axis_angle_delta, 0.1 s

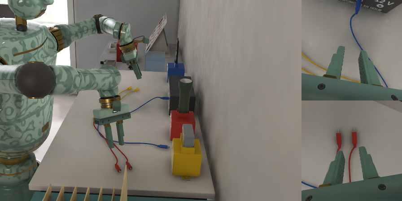R 498 -188 86, 21 -23 -95, -72 -69 1, 27. L 467 307 147, 37 5 -93, 16 -99 1, 27. Base. Camera 760 -1155 683, -14 90 -40, 98 18 4

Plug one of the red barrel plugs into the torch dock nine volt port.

right position: 0.6 -1.2 -2.8; rotation: -0.27 -0.27 -0.92 7.6
left position: 0.0 0.0 0.0; rotation: -0.13 0.99 0.04 0.1
base: 0.0 0.0 0.0
